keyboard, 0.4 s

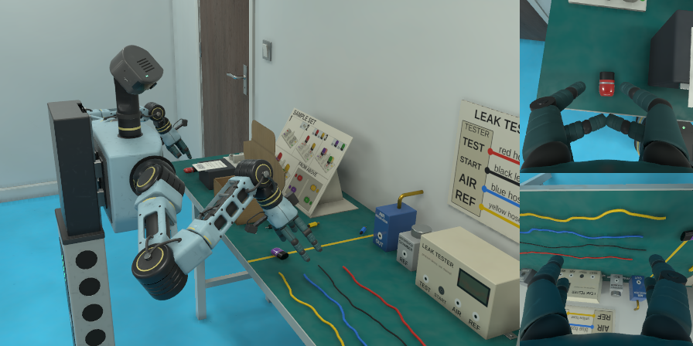R 101 663 1251, 50 86 12, -38 9 92, 112, tips 19 -66 131, 19 66 131, -19 66 131, -19 -66 131. L -301 760 2146, 42 88 22, 49 -2 -87, 46, tips 18 26 132, 19 -36 132, -19 -7 108, -19 7 108. Base. Camera 831, 0 36 93, 100 -1 0

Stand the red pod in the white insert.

L> f2 s1 x1
